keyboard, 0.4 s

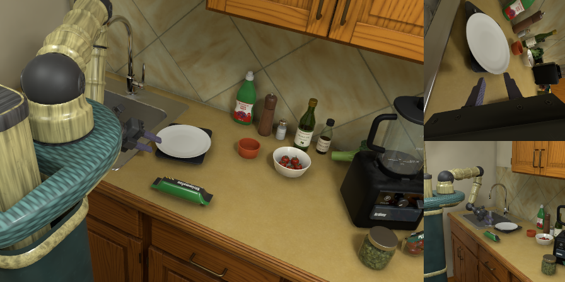R -119 786 1047, 77 55 33, 59 -81 -3, 40. Camera 872, 6 58 81, 100 -9 0

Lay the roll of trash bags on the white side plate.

> d12 r14 s30 i15 e19 j5 z11
